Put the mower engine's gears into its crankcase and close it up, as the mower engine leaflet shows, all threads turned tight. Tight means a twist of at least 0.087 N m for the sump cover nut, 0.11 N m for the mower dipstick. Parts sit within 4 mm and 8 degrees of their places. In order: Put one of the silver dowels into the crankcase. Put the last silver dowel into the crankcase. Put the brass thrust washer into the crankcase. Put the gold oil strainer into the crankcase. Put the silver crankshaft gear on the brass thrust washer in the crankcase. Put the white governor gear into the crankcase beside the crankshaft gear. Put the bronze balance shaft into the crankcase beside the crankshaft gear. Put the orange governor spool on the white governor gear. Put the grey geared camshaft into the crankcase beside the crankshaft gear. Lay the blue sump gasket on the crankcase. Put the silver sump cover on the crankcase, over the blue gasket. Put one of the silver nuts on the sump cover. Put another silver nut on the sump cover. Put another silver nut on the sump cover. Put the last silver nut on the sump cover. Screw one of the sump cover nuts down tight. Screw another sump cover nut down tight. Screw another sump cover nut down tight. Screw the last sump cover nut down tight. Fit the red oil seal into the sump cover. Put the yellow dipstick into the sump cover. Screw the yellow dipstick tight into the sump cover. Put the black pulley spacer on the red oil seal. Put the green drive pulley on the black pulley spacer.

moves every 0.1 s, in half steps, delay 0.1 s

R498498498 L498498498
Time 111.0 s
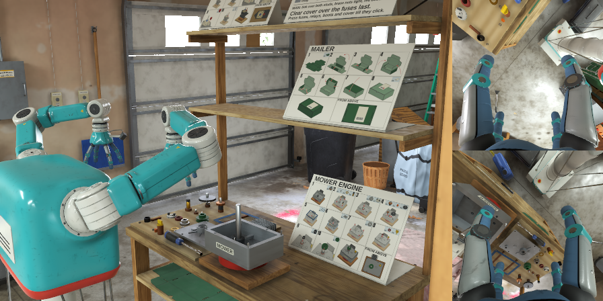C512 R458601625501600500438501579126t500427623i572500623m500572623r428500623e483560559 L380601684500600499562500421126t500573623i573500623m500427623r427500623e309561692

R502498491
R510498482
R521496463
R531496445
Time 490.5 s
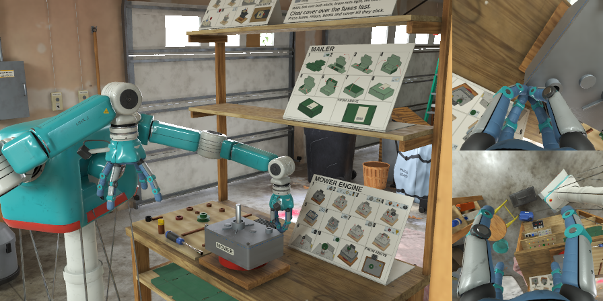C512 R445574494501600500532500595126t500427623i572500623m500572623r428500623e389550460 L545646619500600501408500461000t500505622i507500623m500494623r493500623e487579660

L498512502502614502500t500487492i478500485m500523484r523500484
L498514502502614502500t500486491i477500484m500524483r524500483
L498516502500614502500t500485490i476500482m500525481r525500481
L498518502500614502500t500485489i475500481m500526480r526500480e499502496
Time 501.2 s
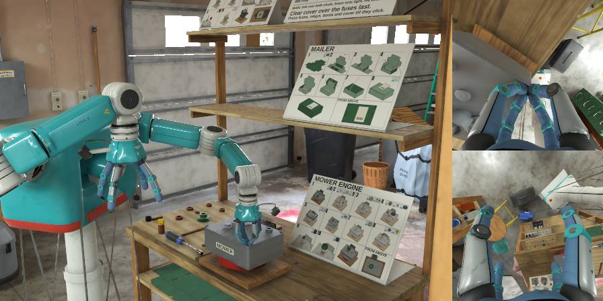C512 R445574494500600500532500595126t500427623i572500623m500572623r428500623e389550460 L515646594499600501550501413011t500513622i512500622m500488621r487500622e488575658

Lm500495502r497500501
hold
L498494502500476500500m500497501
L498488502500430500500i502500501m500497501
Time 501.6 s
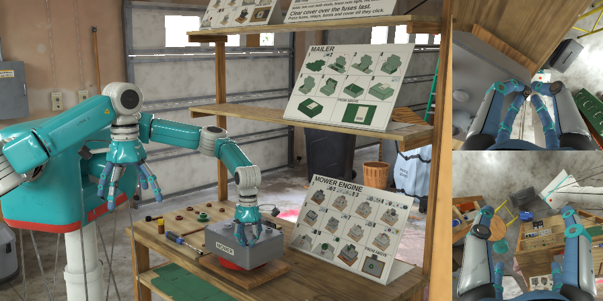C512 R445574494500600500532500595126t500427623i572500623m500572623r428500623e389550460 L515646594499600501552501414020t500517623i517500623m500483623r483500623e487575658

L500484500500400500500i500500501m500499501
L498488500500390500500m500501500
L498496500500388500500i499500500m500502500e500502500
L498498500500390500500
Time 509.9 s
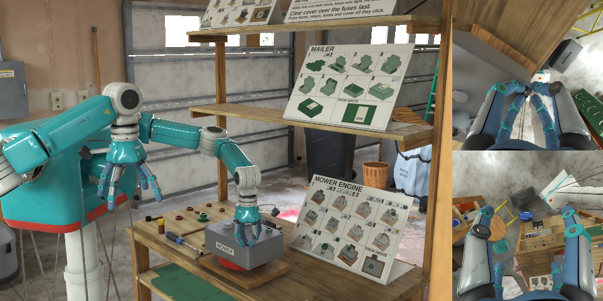C512 R445574494500600500532500595126t500427623i572500623m500572623r428500623e389550460 L515647594499600500550501413018t500516623i515500622m500485622r482500623e488575658

L498494502500452500500i507500502r501500500
L498488502500412502500
L500488502500394500500i502500501m500498501
L500492500500390500500i497500500m500502500e500498500
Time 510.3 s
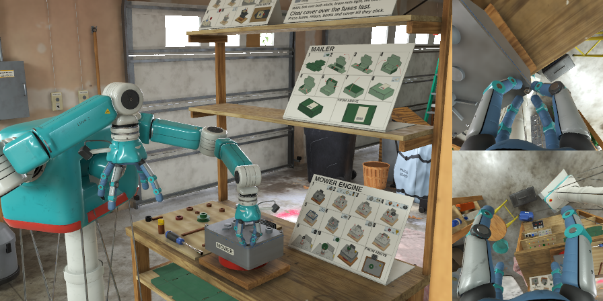C512 R446574494500600500532500595126t500427623i572500623m500572623r428500623e389550460 L515645594499600500582501443023t500517623i521500624m500480624r483500623e488576658

L498496500500388500500m500503500e500498500
L498496500500388500500i496500499m500503499
L498496500500390500500
L498498500500388502500
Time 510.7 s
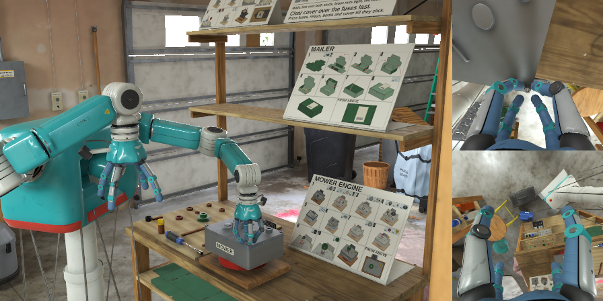C512 R445574494500600500532500595126t500427623i572500623m500572623r428500623e389550460 L516645594499600500597501523021t500517623i518500624m500482623r483500623e487576659

L498498500500388502500e498504500
L498498500500390500500
L498496500500390500500
L498498500500388500500
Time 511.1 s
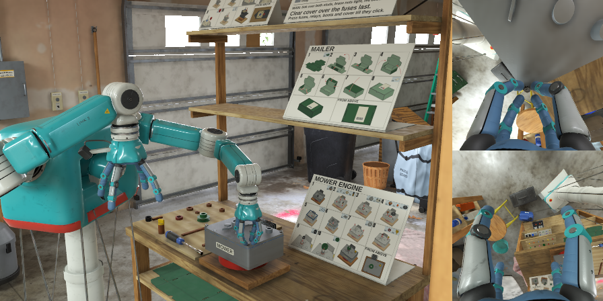C512 R445574494500600500532500595126t500427623i572500623m500572623r428500623e389550460 L516645594499600500548500588020t500517623i517500623m500483623r483500623e487577659

L498496500500388500500e500502500
L498498500500390500500
L498496500500388500500
L498498500500388502500
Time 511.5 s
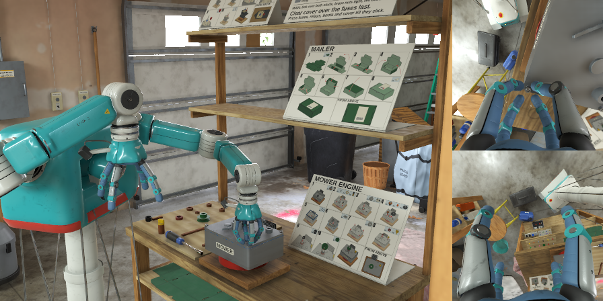C512 R445574494500600500532500595126t500427623i572500623m500572623r428500623e389550460 L516645594499600500466500594020t500517623i517500623m500483623r483500623e487578659

L498498502500388502500
L498498502500390500500e499502504
L498496500500390500500
L498496500500388500500
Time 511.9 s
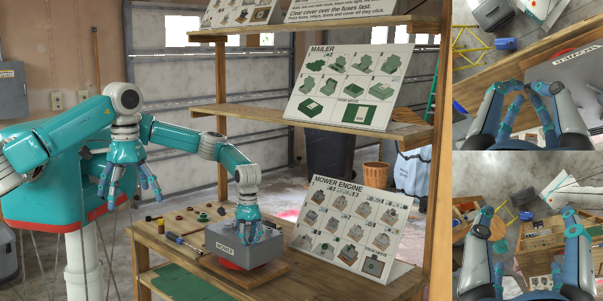C512 R446574494500600500532500595126t500427623i572500623m500572623r428500623e389550460 L515645594499600500407499538020t500517623i517500623m500483623r483500623e487580659

L498498500500388500500
L498498500500390500500
L498496500500390500500
L498496500500390500500e498506500
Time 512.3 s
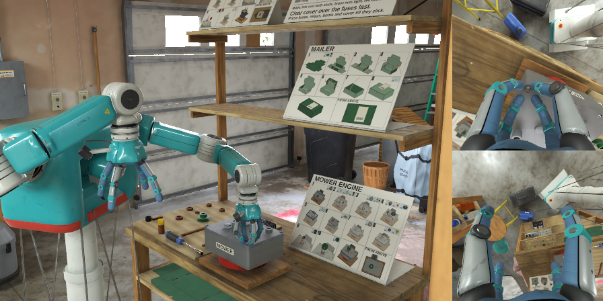C512 R445574494500600500532500595126t500427623i572500623m500572623r428500623e389550460 L515645594499600500410499456020t500517623i517500623m500483623r483500623e486583659

L498498500500388500500
L498498500500388500500
L498502500500390500500
L498504500500396500500e496510501
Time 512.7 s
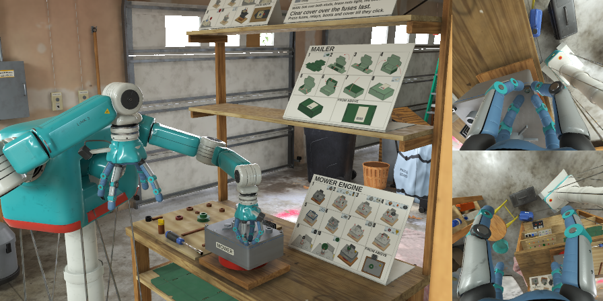C512 R445574494500600500532500595126t500427623i572500623m500572623r428500623e389550460 L515645594499600500473500404020t500517623i517500623m500483623r483500623e485585659

L498502502500436500500
L500498502500478500500
L498498500500496500500
hold
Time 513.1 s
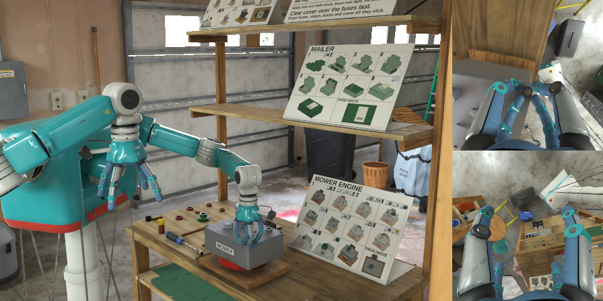C512 R445574494500600500532500595126t500427623i572500623m500572623r428500623e389550460 L516646594499600500512500401020t500517623i517500623m500483623r483500623e485586659

L498496500
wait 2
Lt500495500i495500500m500504500r506500500
hold
Lt500495500i495500500m500505500
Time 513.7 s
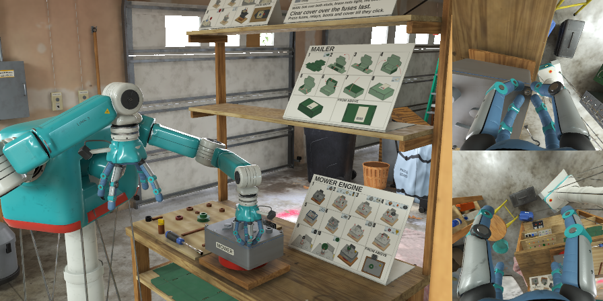C512 R445574494500600500532500595126t500427623i572500623m500572623r428500623e389550460 L515646594499600500512500401017t500515623i516500623m500484623r485500624e485586659

Lt500495500i495500500m500505500r506500500
Lt500495500i495500500m500505500r506500500
Lt500495500i495500500m500505500r506500500
Lt500500499i494500500m500500499r501500499
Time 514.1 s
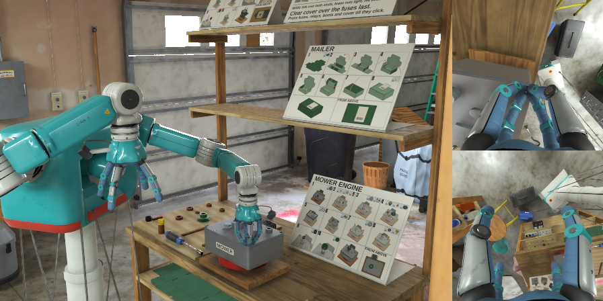C512 R445574494500600500532500595126t500427623i572500623m500572623r428500623e389550460 L515646594499600500512500401008t500510624i511500624m500488624r490500625e485586659

Lt500496498i495500498m500505498r507500497
Lt500492495i489500493m500511493r513500492
Lt500490495i488500492m500513493r516500491
L498500502500526500500t500493496i490500493m500510494r514500492
L500504502500570500500t500496498i493500496m500507497r508500496
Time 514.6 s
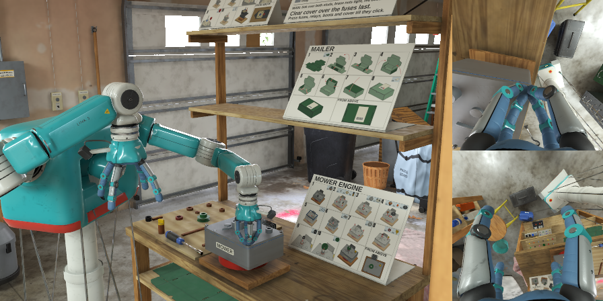C512 R445574494500600500532500595126t500427623i572500623m500572623r428500623e389550460 L515645594499600500512500401001t500506622i507500622m500492622r494500622e485586659

L500506502500600498500t500495497i492500495m500508496r509500495
L500508502500610498500t500494497i491500495m500509495r511500494
L500510502500614500500t500493496i490500494m500511494r512500493
L500510502500612500500t500492496i488500493m500512494r514500492e504488499
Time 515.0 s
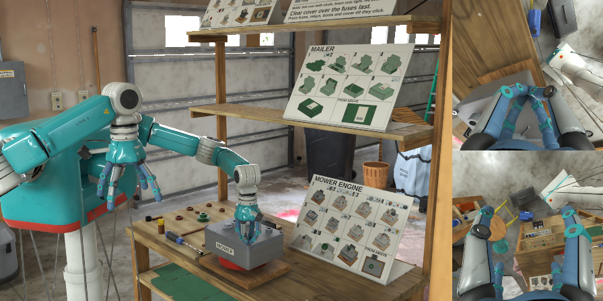C512 R445574494501600500532500595126t500427623i572500623m500572623r428500623e389550460 L515645594500600500449500414001t500506622i507500622m500492622r494500622e485585659

L500510502500612500500t500491495i487500492m500513493r515500491
L500510500502614500500i486500491m500514491r516500490
L500510500502612500500
L500510500500614500500
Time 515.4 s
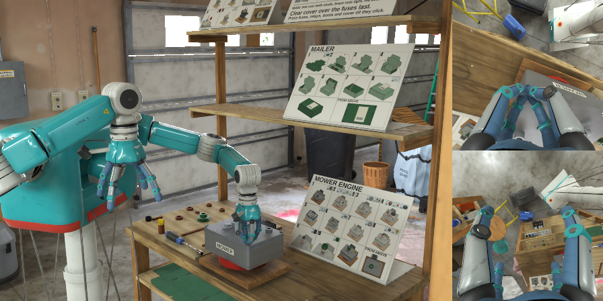C512 R445574494501600500532500595126t500427623i572500623m500572623r428500623e389550460 L515645594499600500402499480000t500506622i507500622m500493622r494500622e486582659

L500510500500612500500m500514492
L500510500500614500500e502492498
L500510500500614500500
L500510500500614500500
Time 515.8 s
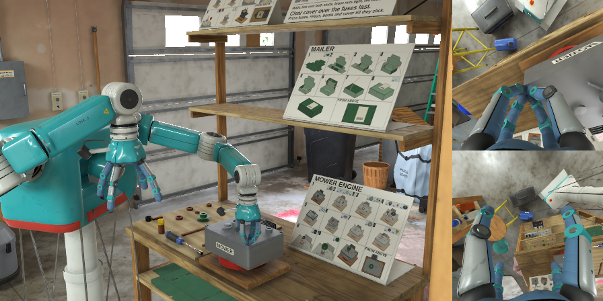C512 R445574494501600500532500595126t500427623i572500623m500572623r428500623e389550460 L515645594499600500420499560000t500506622i507500622m500493622r494500622e487580659

L500510500500612500500
L500510500500612500500t500498502i503500502m500497502r499500501
L500510502500614500500
L500510502500612500500t500497501i502500501e502494498
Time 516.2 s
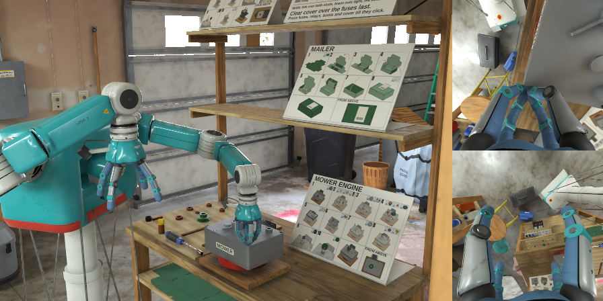C512 R445574494501600500532500595126t500427623i572500623m500572623r428500623e389550460 L515645594499600500492500600000t500506622i507500622m500493622r493500622e487579659

L498512500500612500500t500498498i493500497m500506497r507500496e502494498
L498512498500614500500t500494496i486500493m500513494r514500493e500500498
L498512500500614500500t500493495i485500492m500514493r516500492e500502498
L498512500500612500500t500495497i490500495m500509496r511500495e500500498
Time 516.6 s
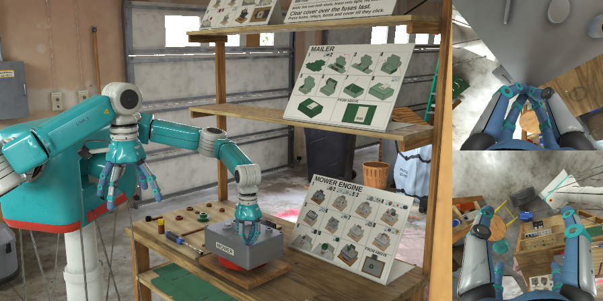C512 R445574494500600500532500595126t500427623i572500623m500572623r428500623e389550460 L516645594499600500569500573000t500505623i508500623m500492623r492500623e487577658

L498512502500612500500t500494497i489500495m500510495r512500494
L498512502500612500500t500493496i488500494m500511494r513500493
L500512502500614500500t500494497i491500495m500508496r511500494
L500512502500612500500i490500495m500509495
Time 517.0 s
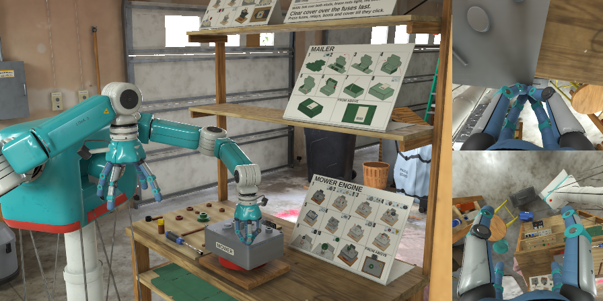C512 R445574494501600500532500595126t500427623i572500623m500572623r428500623e389550460 L515645594499600500600501497000t500505623i508500623m500493623r493500624e488576659

L500512502500612500500t500493496i489500494m500510494r513500493
L500512502500612500500t500492496i487500493m500512494r514500492e500498498
L500512502500590500500t500491495i486500492m500513493r515500491
L500512502500544500500i485500491m500514492r516500490
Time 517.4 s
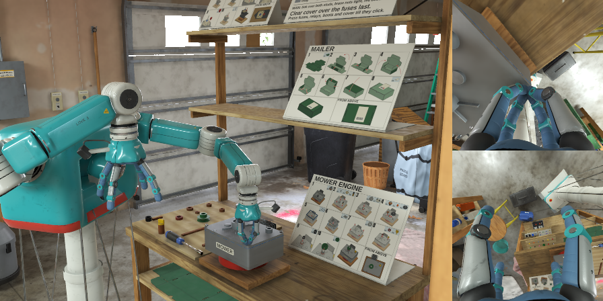C512 R445574494501600500532500595126t500427623i572500623m500572623r428500623e389550460 L515645594499600500565501424000t500505623i508500623m500493623r493500624e488575658

Lt500490494i484500490m500515491r518500489
Lt500489493i483500489m500516490
hold
Lt500491494i485500491m500514491r516500490
Lt500499498i495500496m500505496r506500495
Lt500508500i506500500m500494500r494500499
Lt500512501i510500501m500491501r490500500
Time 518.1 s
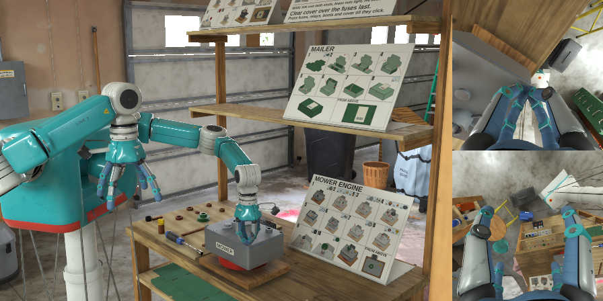C512 R445574494501600500532500595126t500427623i572500623m500572623r428500623e389550460 L515645594499600500549500413000t500505622i507500622m500493622r493500623e488575658

Lm500490501
Lt500509502i506500501m500489503
Lt500503500
Lt500501500i505500502m500494502
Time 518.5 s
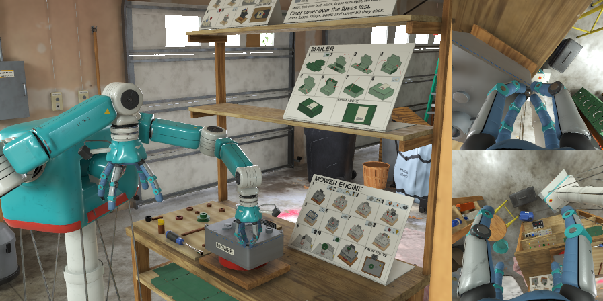C512 R445574494500600500532500595126t500427623i572500623m500572623r428500623e389550460 L516647594499600500549501413017t500517623i513500622m500486622r484500623e488575658

L498498500500476500500t500499500i505500502m500494502
L498490500500432500500t500499500i506500502
L496486501500400500500m500496502
L498490500500390500500i501500501m500501501e500496502
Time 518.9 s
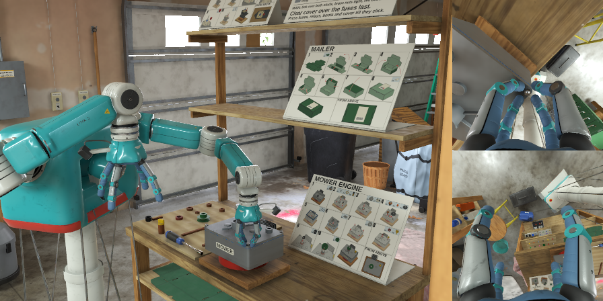C512 R446574494500600500532500595126t500427623i572500623m500572623r428500623e389550460 L516646594499600500568501427023t500517623i517500623m500481623r483500623e488575658

L498494500500388500500i499500500m500503500
L500496500500388500500m500504499
L498498500500388502500i498500499
L498498500500388502500
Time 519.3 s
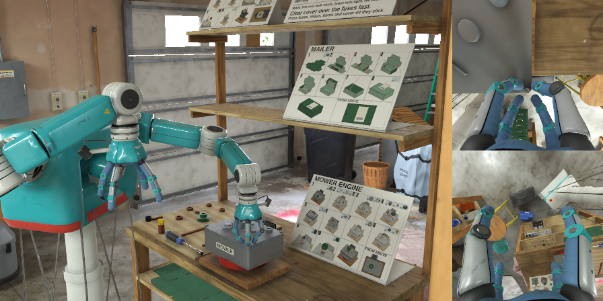C512 R445574494500600500532500595126t500427623i572500623m500572623r428500623e389550460 L516645594500600500600500501022t500517623i518500624m500482624r483500623e488575659

L498498500500388500500e500504498
L498498500500388500500
L498496500500390500500
L498498502500388502500e500502500
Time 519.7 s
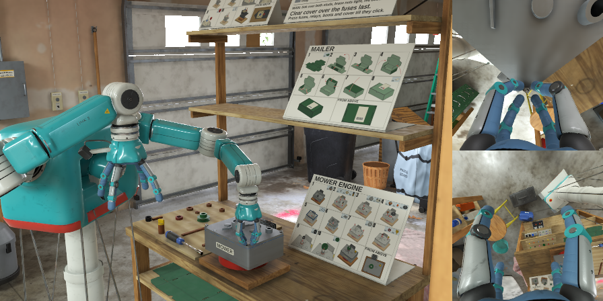C512 R445574494500600500532500595126t500427623i572500623m500572623r428500623e389550460 L516645594499600500565500576020t500517623i517500623m500483623r483500623e487577659

L498496500500388502500
L498496500500390500500
L496498501500390500500
L498498500500388500500
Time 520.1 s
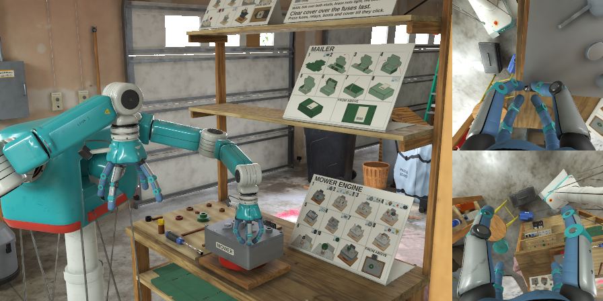C512 R445574494500600500532500595126t500427623i572500623m500572623r428500623e389550460 L516645594499600500487500599020t500517623i517500623m500483623r483500623e487578659

L498498500500388500500e498504500
L498496500500388500500
L498496500500388500500
L498498500500388500500
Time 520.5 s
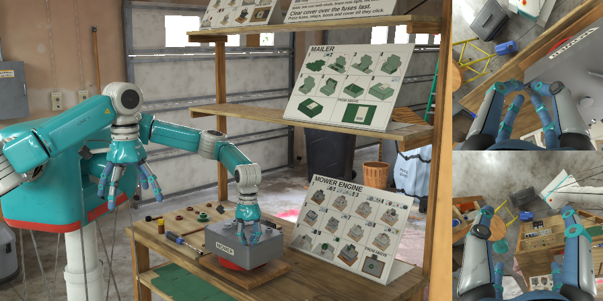C512 R446574494500600500532500595126t500427623i572500623m500572623r428500623e389550460 L516645594499600500417499556020t500517623i517500623m500483623r483500623e487579659

L498498500498390500500e499506504
L498498502498390500500
L498496502500388502500
L498496500500388502500
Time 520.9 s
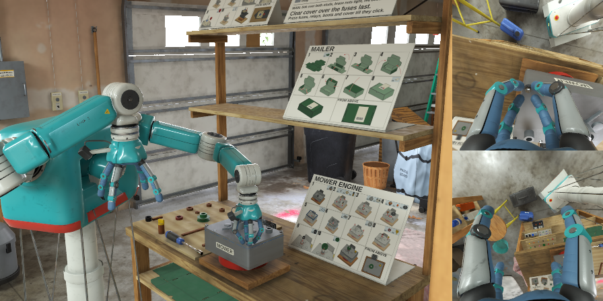C512 R445574494500600500532500595126t500427623i572500623m500572623r428500623e389550460 L516645594499600500403499476020t500517623i517500623m500483623r483500623e486581659

L498498500500390500500
L498498500500390500500e498506500
L498500500500388500500
L500500500500388500500
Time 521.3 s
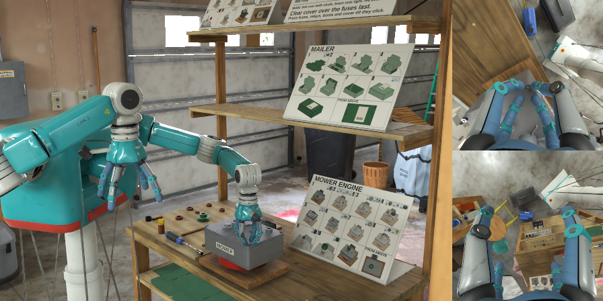C512 R445574494500600500532500595126t500427623i572500623m500572623r428500623e389550460 L516645594499600500453500412020t500517623i517500623m500483623r483500623e486583659

L498502500500412500500
L498500500500458500500
hold
hold
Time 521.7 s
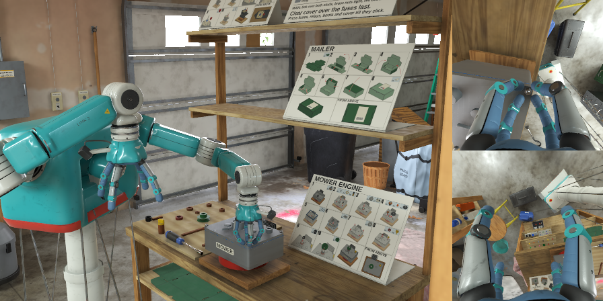C512 R445574494500600500532500595126t500427623i572500623m500572623r428500623e389550460 L516646594499600500512500401020t500517623i517500623m500483623r483500623e485586659

Lt500496500i496500500m500505500r505500500
Lt500495500i495500500
Lt500495500i495500500m500505500r505500500
Lt500495500i495500500m500506500r506500500
Lt500495500i495500500m500506500r506500500
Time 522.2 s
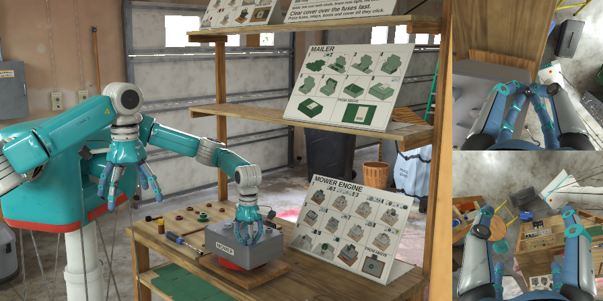C512 R445574494500600500532500595126t500427623i572500623m500572623r428500623e389550460 L516646594499600500512500401012t500513623i513500623m500487623r487500623e485586659

Lt500495500i495500500m500506500r504500500
Lt500495500i494500500m500501499r500500499
Lt500500499i494500500
Lt500495497i493500496m500509495r510500495
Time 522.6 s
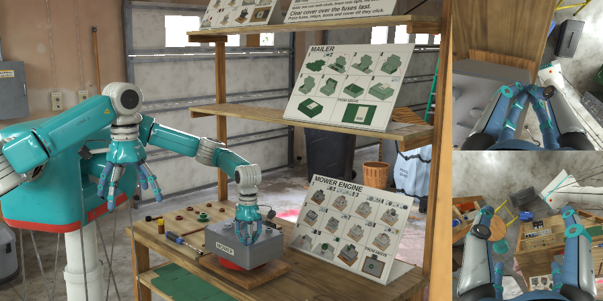C512 R445574494500600500532500595126t500427623i572500623m500572623r428500623e389550460 L516646594499600500512500401005t500509624i509500624m500490625r489500625e485586659

Lt500494496i491500494m500513494r513500494
L496500503500508500500m500511495
L496504501500546500500t500495497m500510495
L498506500502588500500t500494497i491500495m500510495r511500495e504488497
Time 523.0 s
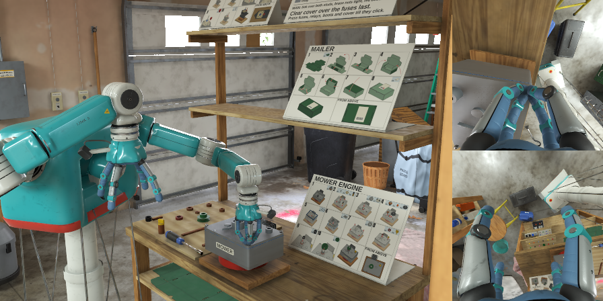C512 R445574494500600500532500595126t500427623i572500623m500572623r428500623e389550460 L516645594499600500510500400000t500507622i507500623m500493623r492500623e485586659

L498510500502608500500t500498500i497500500m500502500r499500500
L498512502500612500500t500497501i496500500m500504501
L498512502500612500500i496500500m500499500r501500500
L498512502500612502500t500497498i492500495m500506497r507500497
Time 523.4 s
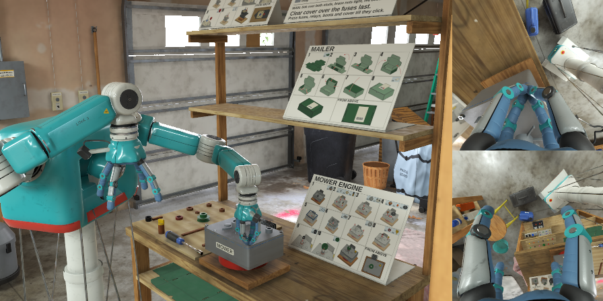C512 R445574494501600500532500595126t500427623i572500623m500572623r428500623e389550460 L516645594500600500441500420000t500506623i508500624m500494623r492500623e486583659

L498514502500612502500t500496496i490500493m500507495r510500495
L498514502500614500500t500494496i488500493m500510495r512500495e502494500
L498512502500614500500e504490497
L498512502502614500500t500493497i487500494m500511495r512500495
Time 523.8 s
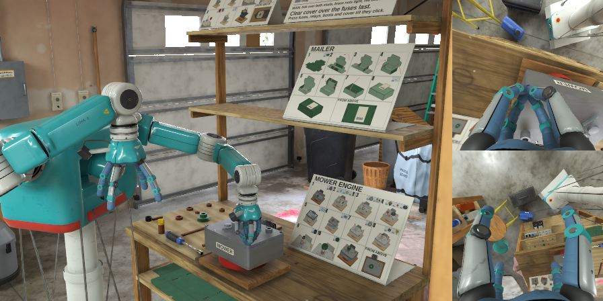C512 R445574494501600500532500595126t500427623i572500623m500572623r428500623e389550460 L515645594499600500400499490000t500506622i508500624m500494623r492500623e486581659

L498512502502612500500t500492496i486500493m500512494r513500494
L498514502500612500500t500491495i485500491m500513492r514500492
L498514502500614502500i483500490m500514491r516500491
L498514502502614502500t500490494i483500490m500515491r517500490
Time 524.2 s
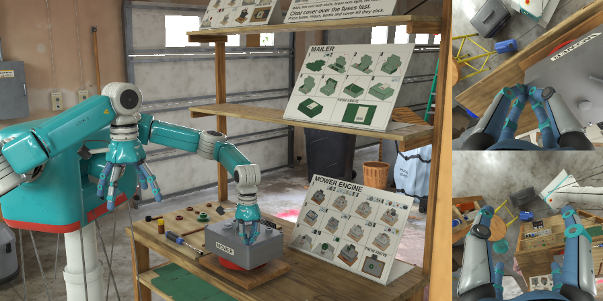C512 R445574494501600500532500595126t500427623i572500623m500572623r428500623e389550460 L516645594500600500427500568000t500506623i507500624m500495623r493500623e487579659

L498514502502614500500t500489494i482500489m500516490r518500490e501498494
L498514502500612500500t500488493i481500488m500517489r518500489e502494498
L498514502500612500500
L498514502500614500500
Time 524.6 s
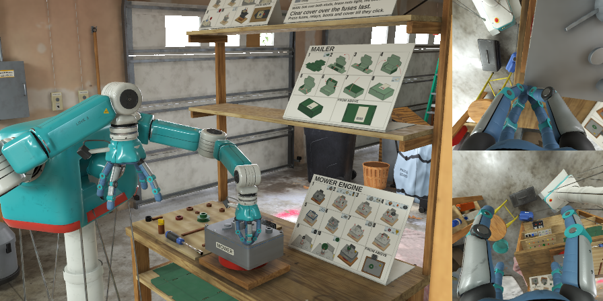C512 R445574494501600500532500595126t500427623i572500623m500572623r428500623e389550460 L515645594500600500501500600000t500505623i507500624m500495623r493500623e487577658

L500514502500614500500
L500514502502612500500
L500514502502612500500
L500514502500612500500e500496500
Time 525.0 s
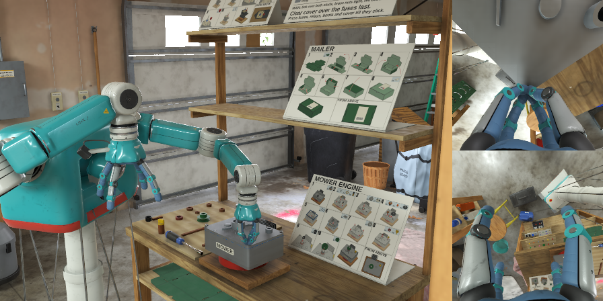C512 R445574494501600500532500595126t500427623i572500623m500572623r428500623e389550460 L515645594499600500576500565000t500505623i507500624m500495623r493500623e487577658

L500514502500612500500
L500514502500614500500
L500514502500614500500
L500514500500612500500
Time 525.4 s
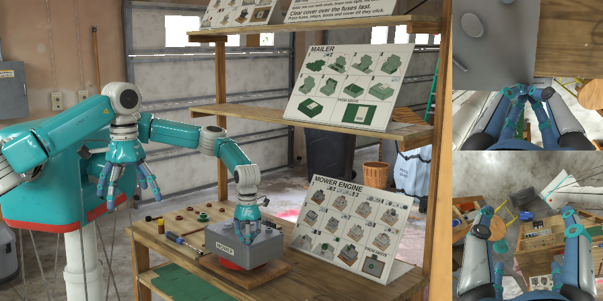C512 R445574494501600500532500595126t500427623i572500623m500572623r428500623e389550460 L515645594499600500599501487000t500505623i507500624m500495623r493500623e488575658

L500514500500612500500
L500514500500606500500e499502496
L500514500500566500500e501500494
L500514500500526500500
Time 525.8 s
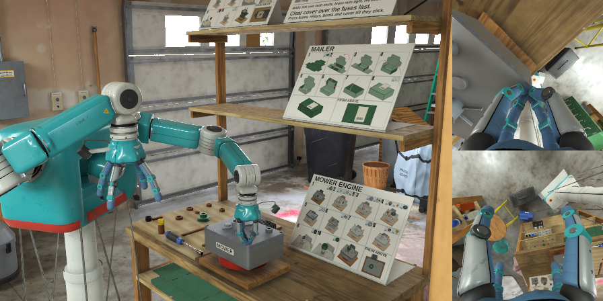C512 R445574494501600500532500595126t500427623i572500623m500572623r428500623e389550460 L515645594499600500558501419000t500505623i507500624m500495623r493500623e488575658

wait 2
Lt500489493i482500488
Lt500494496i488500492m500510493r511500493
Lt500504499i500500497m500498498r500500498
Lt500510500i509500499m500490500r491500500
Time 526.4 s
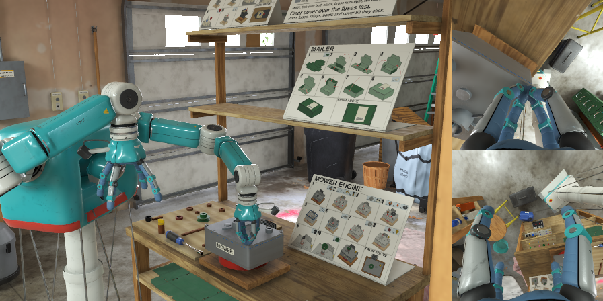C512 R445574494501600500532500595126t500427623i572500623m500572623r428500623e389550460 L515645594500600500549500413000t500506623i507500623m500494623r493500623e488574658

Lt500511501i509500500m500489501r490500501
Lt500511502i508500501r488500502
Li506500502m500493502r490500502
Lt500502500i506500502m500493502r495500501
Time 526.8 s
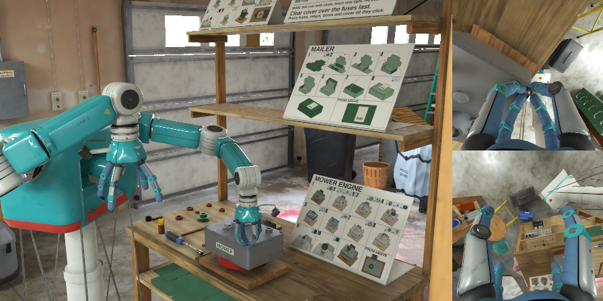C512 R445574494500600500532500595126t500427623i572500623m500572623r428500623e389550460 L516647594499600500549501413015t500517623i512500621m500488621r484500623e488575658

L498502502500492500500t500499500i507500502m500493502r501500500
L498494502500452502500t500499500i508500503m500492503
L498488502500410502500m500493503
L498488500500390500500
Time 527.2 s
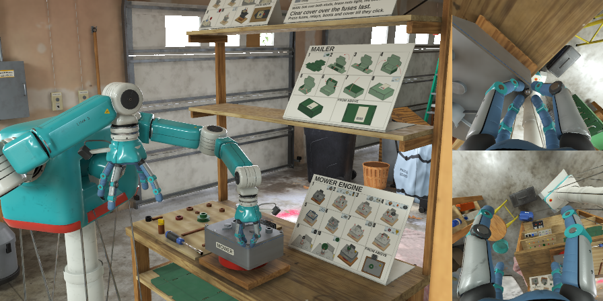C512 R445574494500600500532500595126t500427623i572500623m500572623r428500623e389550460 L516646594499600501569501428021t500517623i518500623m500482623r483500623e488575658

L498492498500388500500i499500500m500501500
L498496500500388500500i497500499m500503499e500498500
L498496500500386500500
L498496500500386500500
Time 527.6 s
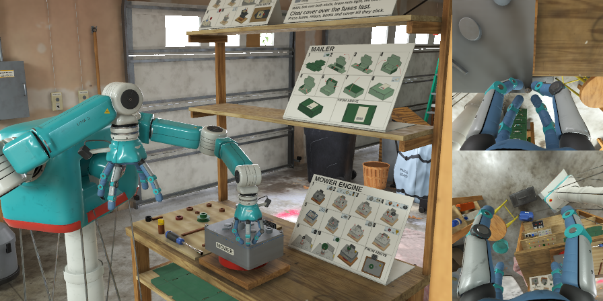C512 R445574494500600500532500595126t500427623i572500623m500572623r428500623e389550460 L516645594499600500600501504022t500517623i518500624m500481624r483500623e488575658

L498498500500386500500
L498498500500388500500
L498498500500388500500e500504498
L498498500500386500500
